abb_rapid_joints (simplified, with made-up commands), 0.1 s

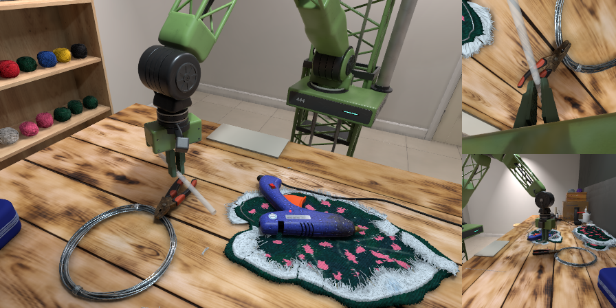R joints 5 46 93 0 42 -74, 921 -81 76, 0 0 -100, 93 -36 0, 9. Torso joints 540. Base. Camera 1328 316 490, -72 -45 -53, -55 84 4
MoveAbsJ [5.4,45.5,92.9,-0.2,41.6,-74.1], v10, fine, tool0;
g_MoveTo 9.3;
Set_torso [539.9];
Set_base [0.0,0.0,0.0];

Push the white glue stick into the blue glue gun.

MoveAbsJ [3.5,46.2,90.5,0.1,43.1,-81.3], v200, fine, tool0;
g_MoveTo 0.0;
Set_base [0.0,0.1,0.0];
